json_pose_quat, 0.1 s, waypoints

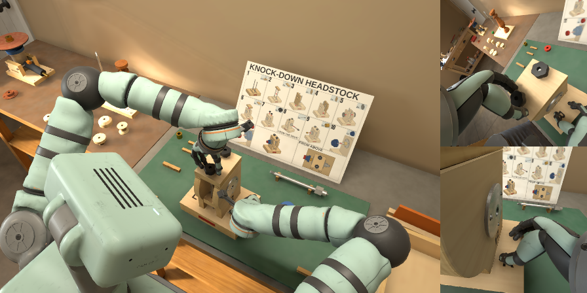R 452 -19 70, 5 57 -82, 92 -34 -18, 39, tips 13 13 105, 20 65 105, 6 65 105. L 427 51 242, -5 -22 -97, -20 -95 22, 43, tips 12 -11 105, 20 -66 106, 6 -67 105. Base. Camera -18 -257 908, 58 36 -74, 50 -87 -3
{"right": {"position": [0.452, -0.019, 0.070], "rotation": [0.234, -0.796, -0.527, -0.184], "gripper": 0.039, "thumb": [0.013, 0.013, 0.105], "index": [0.020, 0.065, 0.105], "middle": [0.006, 0.065, 0.105]}, "left": {"position": [0.427, 0.051, 0.242], "rotation": [0.112, 0.988, -0.105, -0.012], "gripper": 0.043, "thumb": [0.012, -0.011, 0.105], "index": [0.020, -0.066, 0.106], "middle": [0.006, -0.067, 0.105]}, "base": [0.000, 0.000, 0.000]}

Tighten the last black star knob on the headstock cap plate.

{"right": {"position": [0.452, -0.019, 0.065], "rotation": [0.236, -0.800, -0.522, -0.179], "gripper": 0.044, "middle": [0.004, 0.073, 0.108]}, "left": {"position": [0.426, 0.051, 0.241], "rotation": [0.107, 0.939, 0.324, 0.036], "gripper": 0.042, "thumb": [0.013, -0.011, 0.105]}}
